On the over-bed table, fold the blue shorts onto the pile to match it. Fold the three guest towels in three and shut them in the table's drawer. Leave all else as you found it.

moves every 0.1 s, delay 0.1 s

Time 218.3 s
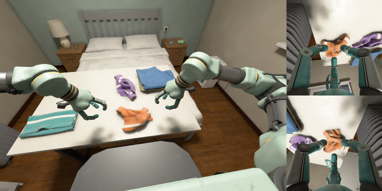C548 R529603335467594510469499405046t500469647i526516647m473515646e614560312 L450604322531593518436506576038t500527646i523486646m477486647e375528275 E492548

R482516508498491497500 L508516500488485490500
R482516507498491497500 L508516499488486490500
R483516507498491497500 L508515499488486490500
R482515507498490497500 L508515499489486489500
R482515507499491497500 L508515500489485489500
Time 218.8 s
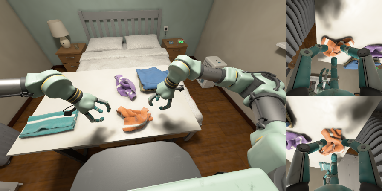C548 R521611338471596502483497402046t500469647i527516647m473516646e605562318 L453611322542590509424529558038t500527646i523486646m477486647e375536277 E492548

R482515507499491497500 L508516500489485489500
R483516507499491497500 L508516499488486490500
R483516507498490497500 L508516499488486490500
R483516507498490497500 L508515499489486490500
R483516507498491497500 L508515499489485489500
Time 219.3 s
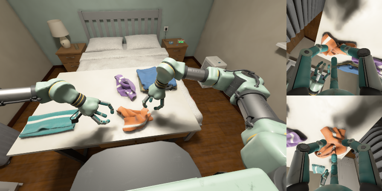C548 R513618342476597496497495400047t500469647i527516647m473516646e595564324 L457618322554584505420550534038t500527646i523486646m477486647e374545277 E492548

R482515508498491497500 L508515499489486489500
R482515507498491497500 L508516499488486489500
R483515507498491498500 L508516499489486490500
R486513505499492498500 L507513499491488492500
R490510504499494499500 L506509499493491494500
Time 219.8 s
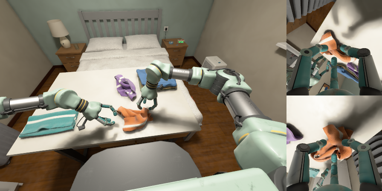C548 R506626345482598489511491401047t500469647i527516647m473516646e583566328 L461625322566575504425566506038t500527646i523486646m477486647e374555276 E492548

R494505502 L504505499496495496500
L503501499498497498500
hold
hold
hold
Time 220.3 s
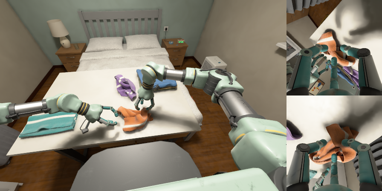C548 R503629346483598487516489402047t500469647i527516647m473516646e578566329 L463628322570571505429571495038t500527646i523486646m477486647e374559275 E492548

hold
hold
hold
L502498499
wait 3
R502501499 L502502499503500500500
R502503498 L504506499505500501500e502501503
R503506497500501499500 L506511499509500501500e503502504
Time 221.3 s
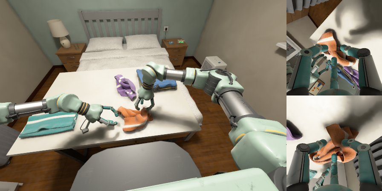C548 R503629346483598487516490402047t500469647i527516647m473516646e578567329 L463628322570571505429571496038t500527646i523486646m477486647e374559275 E492548

R502508496 L509513499511500502500e503501505
R503509497 L510513499513500502500
R502510497501501500500 L511512499514500502500
R502509497 L512510500514500502500
R502510497500502500500 L513508499514500502500
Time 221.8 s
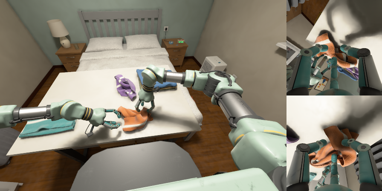C548 R503633346484598487515490402047t500469647i527516647m473516646e579569328 L466634323569571517428569507038t500527646i523486646m477486647e375559276 E492548

R502510498 L514506499510500502500
R501510499 L514504500506500501500
R500509499 L515503501
R500509499 L516502501
R501510499 L517502501501500500500
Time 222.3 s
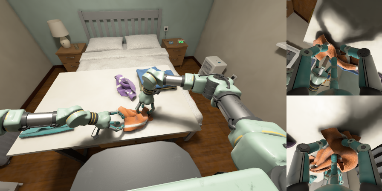C548 R504637345484598487513489401046t500469647i527516647m473516646e579572328 L471637324567569526426566516038t500527646i523486646m477486647e377565278 E492548

R501510499 L518500501
R501508499 L516500501
R501506499 L513499501e507511505
Le505508503
hold
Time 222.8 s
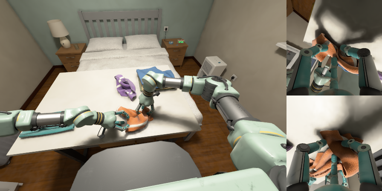C548 R504641345484598487513489401046t500469647i525516646m473516646e578574327 L478638325567569527426565517038t500527646i523486646m477486647e380570281 E492548

Ri503499502 L501499499
hold
Ri504499502
Rt500505500i500497502m503498500 Lt500496500i497502500m504503500
R501503499t500506500i498497501m504498500 L500499499t500495500
Rt500506500m504498500 Li496502500m505503500
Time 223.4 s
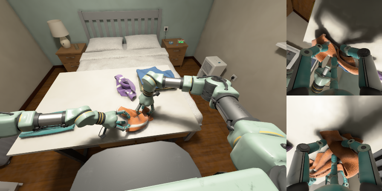C548 R504641346485598487513489401045t500470647i525516646m473515646e578574327 L479638325567569527426565517036t500526646i523487646m478487647e380572281 E492548

R502504500t500506500i498497501m504498500 L499499500t500495500i496502500m505503500
Rt500506500i498497501m504498500 L499499500t500495500i496502500m505503500
R502503500t500506500m504498500 L499499500t500495500i496503500m505503500
R502503500501500501500t500506500i499496501m505497500 L499499500t500495500i496503500m505503499
R502503501t500506500i499496501m505497500 L499499500t500495500i496503500m505503499
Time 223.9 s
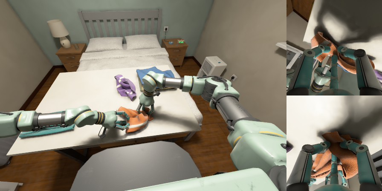C548 R504641346485598487513489401031t500480647i520515646m478513647e578574327 L478638325567569527426566517021t500518646i517490646m485491647e380571281 E492548

Rt500506500i499496501m505497500 L499499500t500495500i496502500m505503500
R502503501t500506499m506497499 L499499500t500495500i496502500
Rt500506499i500496501m506497499 L499499500t500495500i496502500m504502500
R502503501t500506499i500495501m506497499 L499499500t500495500i496502500m505503500
R502503501t500505500i500495501 Lt500495500i496503500m505503500
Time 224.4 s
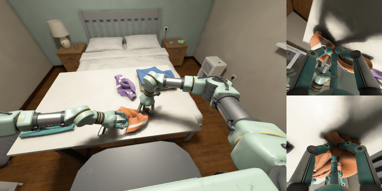C548 R505641346484598487513489401019t500488647i516514645m483509647e579574327 L477638326567569527426565517007t500510647i512493647m491495647e380571280 E492548

Rt500505500i504498501m506497499 L499499500t500495500i496503500
R503503501t500506500m504497499 Li496503500m503502499
Rt500507499m502498499 Li495503500
Lt500495497i495503497m507505496
R502503499t500512493i491490496m517489491 Lt500494497i494503496
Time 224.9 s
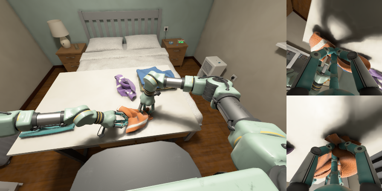C548 R505641347484598487513490401015t500493648i516514645m484510648e579574327 L477638326567569527426565517000t500507648i508496648m493496648e380570280 E492548

Rt500522485i479483486m530481479
Rt500528478i471478477m537477469 Lm507505496
Rt500527480i474482479
Ri476483481m534477471
hold
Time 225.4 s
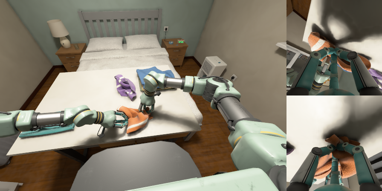C548 R505642347484598488513490401006t500497646i510509643m488510647e579574327 L477638326567569527426565517000t500506647i507496647m494496648e380570280 E492548

Lm507504496
hold
R502501499 L501498499t500495497m506504496
R502498498500501500500 L500495499501501501500
R502493498501502501500 L499490500503503502500
R502487497502503501500 L499484500504505503500t500496498
R502481497503503501500 L499480500505506503500
R502478497503503501500 L498478499506506503500m506504497
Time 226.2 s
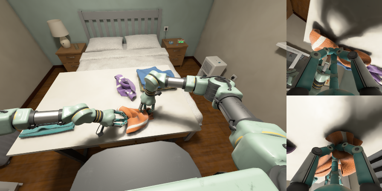C548 R506639346483598489511491401005t500497646i509509642m488510647e581573326 L476634326567570526426563522000t500506647i507496647m494496647e379568280 E492548

R502477498503504502500 L497478499507506503500e498481502
R501477498502504502500 L497478499507506503500m506503497e499479503
R502478498502504502500 L498479500506506503500e498478503
R502482498502503501500 L499482500505505503500
R502487498 L500487500503504502500
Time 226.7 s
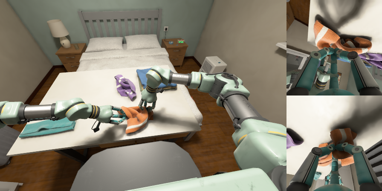C548 R506630346480598494505495400005t500497646i509508642m488510647e584569326 L475626327566570527425557534000t500506647i507496647m494495648e378560280 E492548

R501492498 L500492499
L500496499
hold
R500499499
Lt500497497
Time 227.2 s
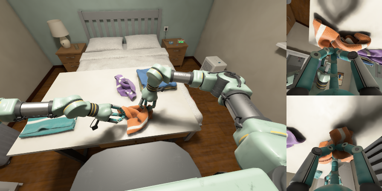C548 R506628346479598495504496400005t500497646i509508642m488510647e586568326 L474623327566570527426555537000t500506647i507496647m494495648e377557281 E492548

hold
Lm505503497
R501497499500501500500 Lt500497499i496502498
R501492499501503501500 L499497499499499499500t500506500i503498499m496497499
R502484499501505501500 L497495499498499498500t500521501i516490500m482489500
R503474500502508502500 L494492499496498496500t500526500i523486500m475484500
